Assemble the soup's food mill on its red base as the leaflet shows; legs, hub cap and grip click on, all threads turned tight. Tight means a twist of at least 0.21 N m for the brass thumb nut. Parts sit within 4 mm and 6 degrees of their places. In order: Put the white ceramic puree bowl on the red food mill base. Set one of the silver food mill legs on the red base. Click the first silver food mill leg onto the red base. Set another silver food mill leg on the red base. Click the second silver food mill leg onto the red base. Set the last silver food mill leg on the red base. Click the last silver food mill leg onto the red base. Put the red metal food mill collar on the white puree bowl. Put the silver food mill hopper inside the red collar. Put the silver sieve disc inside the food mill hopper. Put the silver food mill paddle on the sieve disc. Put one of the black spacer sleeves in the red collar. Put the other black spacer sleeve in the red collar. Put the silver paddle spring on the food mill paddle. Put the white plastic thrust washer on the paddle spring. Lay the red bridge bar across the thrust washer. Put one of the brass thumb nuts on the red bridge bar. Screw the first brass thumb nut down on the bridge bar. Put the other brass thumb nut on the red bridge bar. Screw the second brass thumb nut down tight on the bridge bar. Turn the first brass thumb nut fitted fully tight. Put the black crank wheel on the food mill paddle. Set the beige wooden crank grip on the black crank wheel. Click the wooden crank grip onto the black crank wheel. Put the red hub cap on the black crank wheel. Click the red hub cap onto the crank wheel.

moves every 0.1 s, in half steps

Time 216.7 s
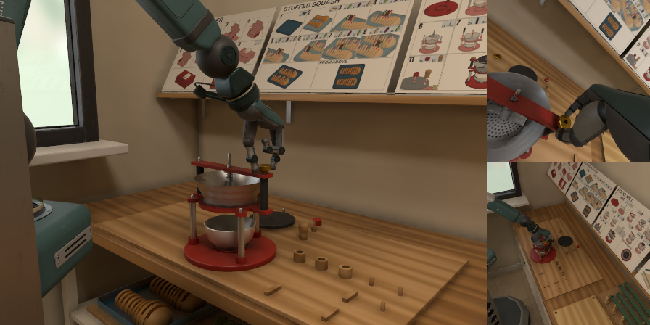C510 R510539456500600500583500555017t514525624i515570625m506544571e429434397

Rt487504500i513497500
Rt485507500i514493500
Rt490509500i509492500
Rt498509500i502492499
Rt506510499i496490498
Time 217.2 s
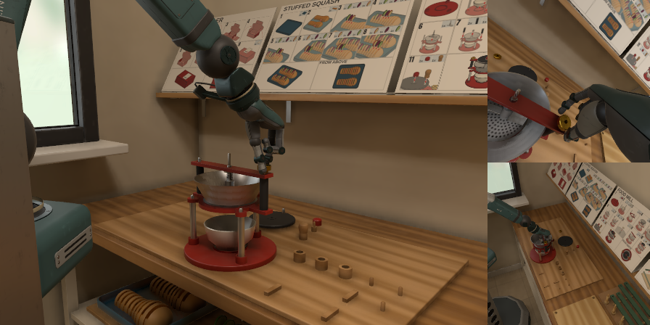C510 R510539456500600500583500555008t497531625i531563626m506544571e429434397

Rt508510499i494490498
Rt508505500i495494499
Rt509504500
Ri495495498
Rt510505499i494495498
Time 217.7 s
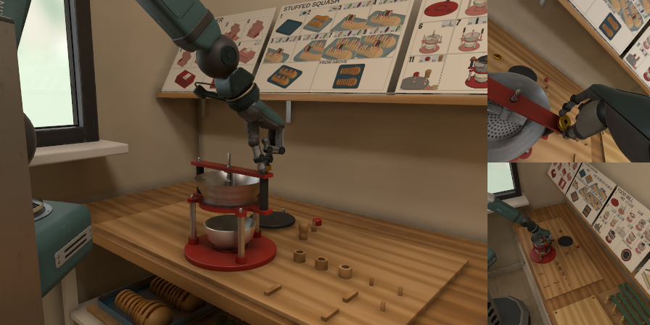C510 R510539456500600500583500555004t501533625i528560626m506544571e429434397

Rt511505498i494495497
Rt512506498i494495497
Rt511507498i494494498
Rt510508498i494493498
Rt508509498
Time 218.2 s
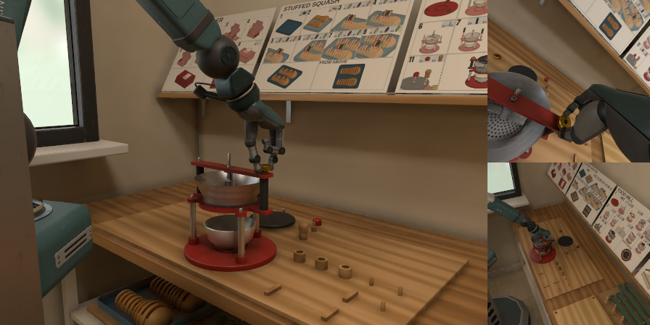C510 R510539456500600500583500555010t510529625i519565626m506544571e429434397

Rt504499500i498502500
Rt502496500i499505500
Rt501496500i501505500
R500500500t495498500i505503500
Rt489501500i511499500
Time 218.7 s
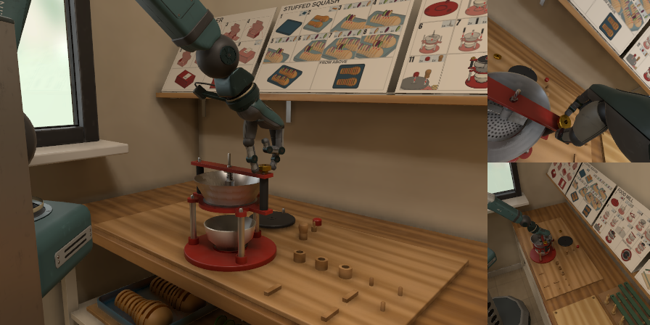C510 R510539456500600500583500555017t513525625i517570626m506544571e429434397

Rt485506500i514494500
Rt487508500i512492500
Rt495509499i505492499
Rt503510499i498491498
Rt508511499i494490498
